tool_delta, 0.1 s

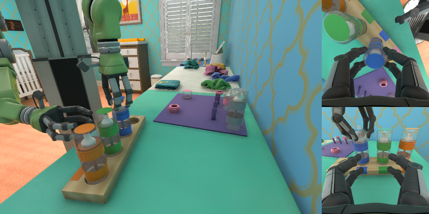R -256 226 410, 98 14 -14, -14 0 -99, 61, tips 19 -39 147, 18 38 146, -18 38 147, -18 -39 147. L -142 176 449, 0 100 -1, -58 1 81, 33, tips 19 23 146, 18 -25 146, -18 -26 146, -18 25 145. Base. Camera 322, -2 40 92, 100 5 0

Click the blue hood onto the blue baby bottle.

R500500500500500500501t500500500i500501500m500500500r500499500 L500501510500500500485t499468484i501545475m501545476r501457476 B500500500
